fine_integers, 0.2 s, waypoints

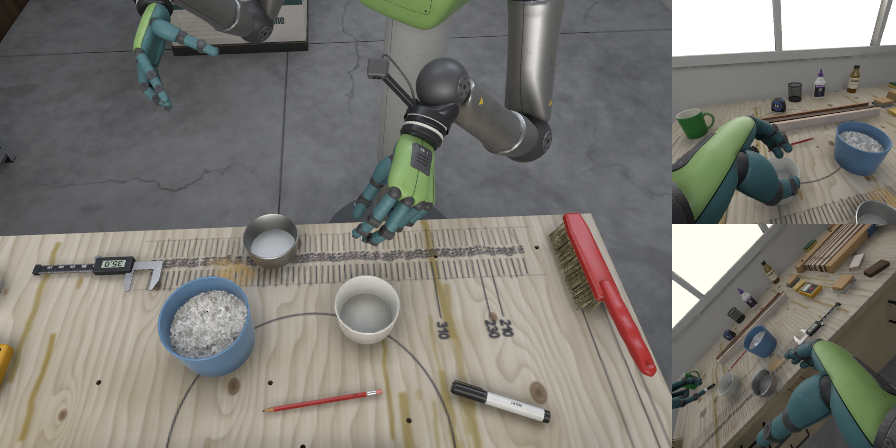R 528 -114 222, -9 92 -38, 96 -1 -27, 96, tips 15 -12 123, 21 106 124, 4 106 125, -13 107 122, -28 104 102. L 545 279 166, 58 -28 -77, -66 -72 -23, 32, tips 15 -23 124, 24 -70 125, 6 -70 125, -10 -41 66, -22 -39 59. Camera 852 516 696, -43 -40 -81, -66 75 -3
52789,-11381,22231,-15731,-12999,-7620,9600,1492,-1201,12307,2112,10563,12425,393,10631,12533,-1256,10666,12163,-2814,10435,10223,54528,27872,16573,26876,-11702,10612,3218,1506,-2259,12440,2374,-6963,12536,580,-6991,12540,-1021,-4054,6588,-2167,-3924,5944

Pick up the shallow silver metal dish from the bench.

52792,-11380,22245,-15728,-12993,-7629,9600,1492,-1200,12307,2112,10562,12425,393,10631,12533,-1256,10666,12164,-2814,10435,10224,54507,23080,14439,26843,-13351,9481,2021,1555,-2816,12338,2325,-6708,12487,581,-6685,12441,-1023,-4058,6487,-2095,-3948,5924
